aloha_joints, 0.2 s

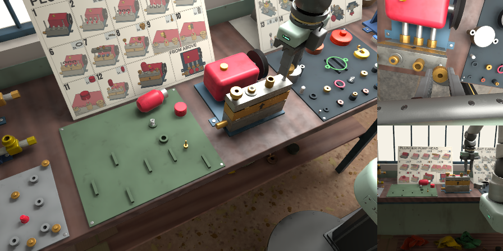R joints 104 10 32 128 -8 44 -172, 144 -355 146, 0 0 -100, -96 -26 0, 25. Torso joints 531. Camera 587 5 621, -28 -53 -80, -89 45 1
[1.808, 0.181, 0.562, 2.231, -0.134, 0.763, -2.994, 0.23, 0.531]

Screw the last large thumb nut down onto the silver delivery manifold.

[1.804, 0.189, 0.559, 2.236, -0.142, 0.751, -2.986, 0.14, 0.531]
